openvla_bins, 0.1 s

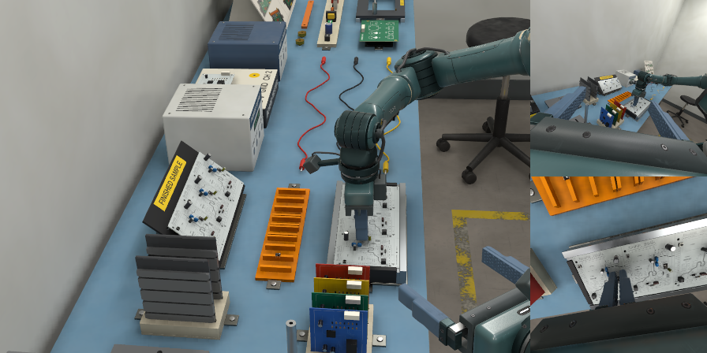R 174 99 1361, 10 84 53, 14 -54 83, 5. L 208 112 843, -49 -39 78, 87 -30 39, 110. Base. Camera 881, -5 -84 -54

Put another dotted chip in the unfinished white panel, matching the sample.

128 129 129 128 129 128 0 128 128 128 128 128 128 255 128 128 128
